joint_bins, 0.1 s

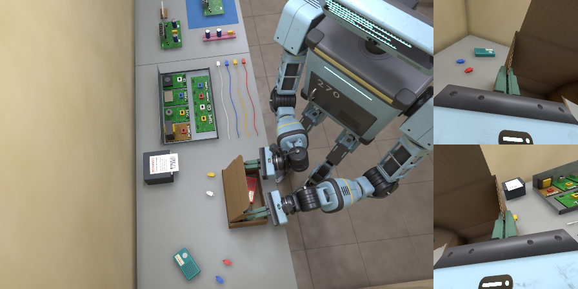R joints 28 -6 -48 99 -71 -98 -108, 462 -106 141, 71 -65 -25, -68 -73 -4, 2. L joints 29 8 -26 101 -160 34 -3, 573 41 141, 82 -52 -24, -53 -85 3, 2. Torso joints 486. Base. Camera 770 141 1222, -26 -32 -91, -72 69 -4

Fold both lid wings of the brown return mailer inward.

128 131 121 118 117 128 141 1 124 131 126 121 147 101 111 0 128 128 128 128
